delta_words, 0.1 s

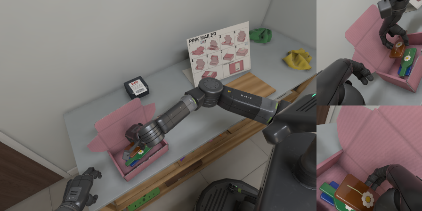R -147 694 337, 1 100 0, -73 0 68, 48, tips 15 14 124, 24 77 125, 6 77 125, -10 43 56, -22 42 51. L -265 621 145, -1 97 26, 4 26 -97, 50, tips 15 -15 124, 23 -79 125, 7 -79 125, -10 -40 66, -21 -39 59. Base. Camera 1561, -6 78 62, 100 8 0

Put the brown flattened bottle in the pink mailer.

R left 14 near 7 cw 2 tipleft 1 close 15t502530493i499484497m499485495r500500500l501499501 L up 1 tipaway 0 close 1t500500500i500501500m500500500r500500500l501500500 B500500500
